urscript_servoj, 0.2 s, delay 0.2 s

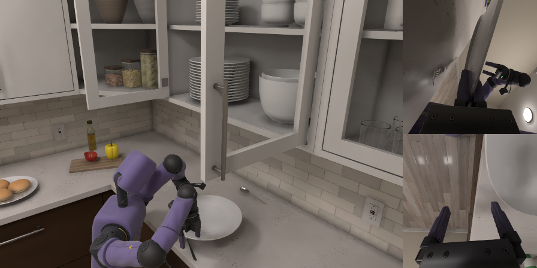R joints 123 32 -75 99 -67 114 -73, 338 -89 148, 5 -4 -100, 56 83 0, 68. L joints 148 -3 119 133 81 115 -73, 308 198 110, 55 -79 -27, 15 -22 96, 5. Torso joints 268. Camera 487 -985 878, -12 93 -34, 99 12 0
servoj([2.1441, 0.5636, -1.3104, 1.7210, -1.1713, 1.9950, -1.2696]) # right
rq_move(0) # right
servoj([2.5835, -0.0455, 2.0694, 2.3204, 1.4173, 2.0093, -1.2779]) # left
rq_move(236) # left
set_torso([0.268])

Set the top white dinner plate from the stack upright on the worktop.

servoj([2.1849, 0.5620, -1.2930, 1.7313, -1.1498, 2.0083, -1.2452]) # right
servoj([2.6390, -0.0328, 2.0514, 2.3340, 1.3836, 2.0253, -1.2831]) # left
rq_move(255) # left
set_torso([0.237])
